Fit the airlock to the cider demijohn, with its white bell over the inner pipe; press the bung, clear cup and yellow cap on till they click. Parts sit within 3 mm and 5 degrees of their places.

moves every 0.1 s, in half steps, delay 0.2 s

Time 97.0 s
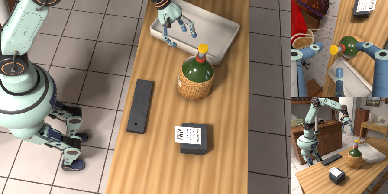C561 R542742451554579469432562540080t500452646i541524647m458524646e425676448

done
